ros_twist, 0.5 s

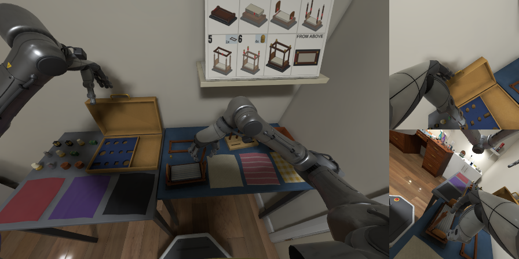R 435 -64 175, -4 4 -100, -9 99 4, 44, tips 14 21 134, 26 81 136, 7 81 135, -11 43 71. L 619 320 372, 0 0 -100, -100 0 0, 104, tips 9 10 133, 25 -112 135, 7 -113 135, -11 -113 131. Base. Head -4 45. Camera 137 -5 632, 70 -5 -71, -7 -100 0

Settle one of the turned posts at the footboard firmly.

right_twist: {linear: {x: 0.057, y: -0.001, z: 0.001}, angular: {x: 0.00, y: -0.01, z: -0.02}}
right_gripper: {position: 0.049}
right_thumb: {thumb_x: 0.001, thumb_y: -0.002, thumb_z: 0.000}
right_index: {index_x: 0.000, index_y: 0.000, index_z: 0.000}
right_middle: {middle_x: 0.000, middle_y: 0.001, middle_z: 0.000}
right_ring: {ring_x: 0.000, ring_y: 0.000, ring_z: 0.000}
left_twist: {linear: {x: 0.000, y: 0.000, z: 0.000}, angular: {x: 0.00, y: 0.00, z: 0.00}}
left_gripper: {position: 0.104}
left_thumb: {thumb_x: 0.000, thumb_y: 0.000, thumb_z: 0.000}
left_index: {index_x: 0.000, index_y: 0.000, index_z: 0.000}
left_middle: {middle_x: 0.000, middle_y: 0.000, middle_z: 0.000}
left_ring: {ring_x: 0.000, ring_y: 0.000, ring_z: 0.000}
cmd_vel: {linear: {x: 0.000, y: 0.000}, angular: {z: 0.000}}
head: {pan: 0.00, tilt: 0.00}
